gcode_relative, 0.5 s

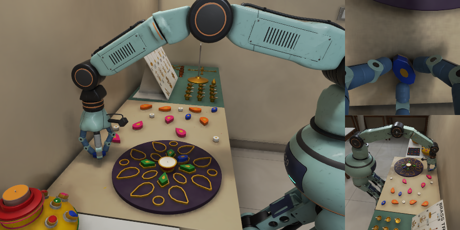R 645 17 780, 0 1 -100, 56 83 1, 30, tips 0 -23 146, 20 11 147, -20 12 146. Base. Camera 350 611 1209, 10 -90 -43, -99 -12 3

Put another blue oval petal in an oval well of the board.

G91 G1 X-1.2 Y0.7 Z11.1 A0.0 B0.0 C0.0 S9.2
M100 (thumb) 0.0 7.7 -2.4
M100 (index) -9.8 -5.0 -4.2
M100 (middle) 9.7 -5.9 -4.2
